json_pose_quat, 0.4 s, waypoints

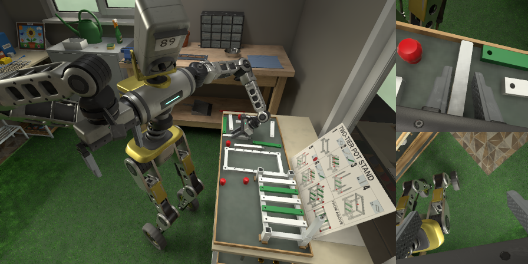R 247 -319 474, 0 0 -100, 0 -100 0, 110. L 202 374 33, -61 -37 -70, -52 86 0, 26. Base. Camera 612 -463 844, -48 59 -66, 78 62 -1
{"right": {"position": [0.247, -0.319, 0.474], "rotation": [0.000, -1.000, 0.000, 0.000], "gripper": 0.110}, "left": {"position": [0.202, 0.374, 0.033], "rotation": [0.372, 0.246, -0.889, 0.105], "gripper": 0.026}, "base": [0.000, 0.000, 0.000]}

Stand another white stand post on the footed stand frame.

{"left": {"position": [0.199, 0.371, 0.026], "rotation": [0.371, 0.247, -0.889, 0.103]}}
